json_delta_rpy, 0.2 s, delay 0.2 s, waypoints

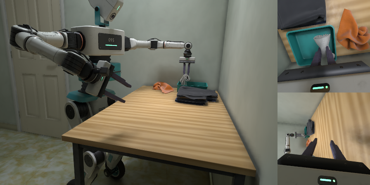R 500 -279 946, 10 86 -51, -6 -50 -86, 58. L 381 673 910, 0 0 -100, -95 -32 0, 20. Base. Camera 997 -857 1120, -58 79 -22, 80 59 2

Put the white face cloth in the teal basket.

{"right": {"position": {"x": -0.1, "y": 0.7, "z": -0.1}}, "left": {"position": {"x": 0.0, "y": 0.0, "z": -26.0}, "rotation": {"roll": 0.1, "pitch": -0.4, "yaw": -0.5}, "grip": 0.09}}
